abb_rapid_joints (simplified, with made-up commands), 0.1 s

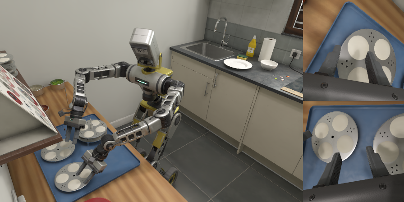R joints 96 19 -97 73 -104 56 55, 640 -38 134, 55 22 -81, 13 -97 -18, 46. L joints 88 22 -101 51 89 -38 -142, 719 148 67, 61 -25 -75, 0 -95 31, 46. Torso joints 295. Base. Camera 1098 818 931, -68 -51 -52, -61 79 3
T_ROB_R: MoveAbsJ [96.0,19.2,-97.4,72.5,-104.3,56.1,55.4], v10, fine, tool0;
T_ROB_R: g_MoveTo 45.8;
T_ROB_L: MoveAbsJ [87.7,22.3,-101.1,51.0,89.1,-38.3,-141.9], v10, fine, tool0;
T_ROB_L: g_MoveTo 46.0;
Set_torso [295.5];
Set_base [0.0,0.0,0.0];

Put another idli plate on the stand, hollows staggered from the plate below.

T_ROB_R: MoveAbsJ [92.2,10.5,-96.3,55.2,-102.5,51.2,51.0], v800, fine, tool0;
T_ROB_L: MoveAbsJ [87.7,22.3,-101.1,50.9,89.2,-38.3,-141.9], v10, fine, tool0;
